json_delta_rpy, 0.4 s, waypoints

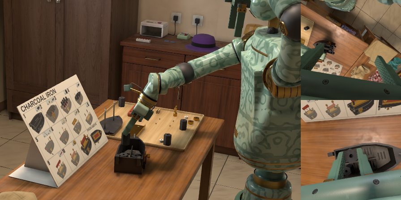R 557 40 918, 49 9 -87, -8 -99 -15, 26. L 243 229 1352, 5 0 -100, -1 100 -1, 110. Base. Camera 499 1715 1635, -1 -94 -33, -100 -1 6

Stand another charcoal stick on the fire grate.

{"right": {"position": {"x": 0.7, "y": -1.6, "z": -13.7}, "rotation": {"roll": 0.4, "pitch": -0.2, "yaw": 0.5}, "grip": 0.20}, "left": {"position": {"x": -0.3, "y": -0.9, "z": 0.2}}, "base": {"forward": 0.1, "left": 0.0, "turn_left": 0.0}}
